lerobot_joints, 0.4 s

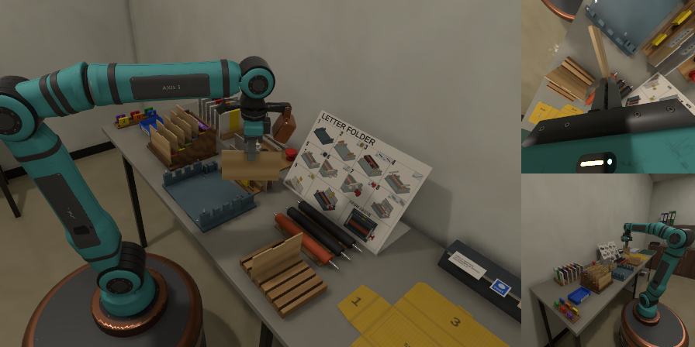R joints 33 -18 106 0 92 8, 401 -226 262, 0 -1 -100, 66 75 0, 3. Camera -162 -809 802, 58 56 -59, 72 -69 6
{"j1.pos": 33.4, "j2.pos": -17.8, "j3.pos": 105.6, "j4.pos": -0.3, "j5.pos": 92.1, "j6.pos": 7.5, "grip.pos": 3}

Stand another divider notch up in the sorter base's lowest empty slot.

{"j1.pos": 17.1, "j2.pos": -19.5, "j3.pos": 106.4, "j4.pos": 0.3, "j5.pos": 93.2, "j6.pos": 37.0, "grip.pos": 0}
